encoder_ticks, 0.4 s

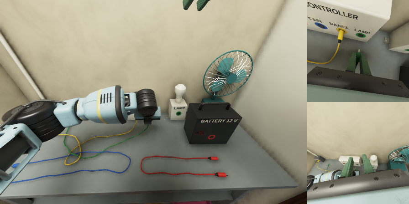R joints 155 25 -69 89 81 -82 45, 546 -44 1356, 77 37 -52, 43 -90 0, 28. L joints 118 23 -87 96 59 -87 82, 610 86 918, 49 7 -87, 15 -99 0, 13. Torso joints 369. Base. Camera 216 11 1290, 83 10 -55, 12 -99 0
3807,2330,1261,3064,2969,1115,2564,28,3387,2312,1053,3143,2715,1055,2976,13,369,0,0,2048

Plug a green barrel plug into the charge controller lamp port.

3806,2330,1261,3064,2969,1116,2564,28,3379,2297,1049,3131,2700,1060,2982,0,369,0,0,2048
